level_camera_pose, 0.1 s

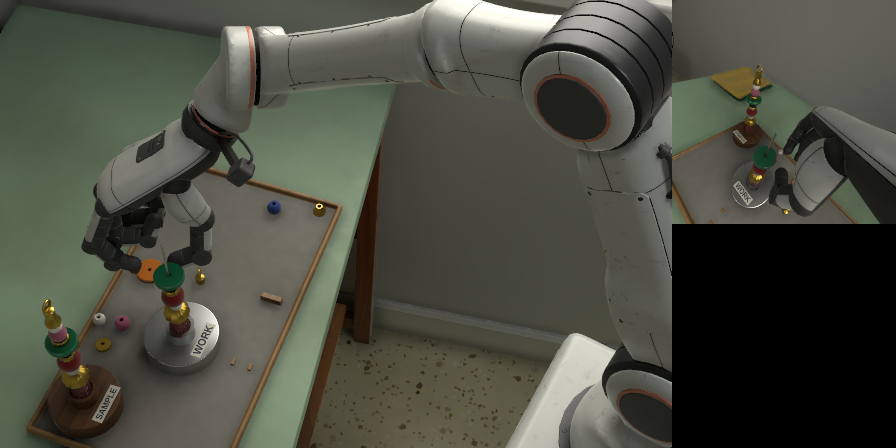R -211 1023 687, 2 97 -25, -100 1 -5, 15, tips 24 41 154, 24 92 157, 9 62 105, -14 57 94, -30 56 84. Base. Camera 1144, 0 80 59, 100 0 0
R447756422502597475400501495015t500500500i500500500m500500500r500500500l500500500 B500500500

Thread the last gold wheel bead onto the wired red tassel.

R444761422506594467401501483013t500501500i500499500m499500500r499500500
